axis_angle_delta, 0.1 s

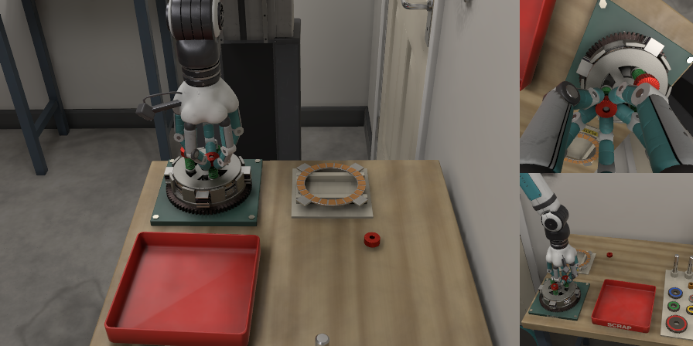R 503 5 951, 0 0 -100, -90 43 0, 20, tips 0 -18 146, 17 -5 146, 11 15 146, -11 15 146, -17 -6 146. Base. Camera 1372 174 1562, -80 -8 -59, -7 100 -5

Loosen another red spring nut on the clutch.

position: 0.0 0.0 0.0; rotation: 0.04 0.04 1.00 1.1; gripper: 2.1; thumb: 0.0 -0.1 0.0; index: 0.1 0.0 0.0; middle: 0.0 0.1 0.0; ring: 0.0 0.1 0.0; little: -0.1 0.0 0.0
base: 0.0 0.0 0.0
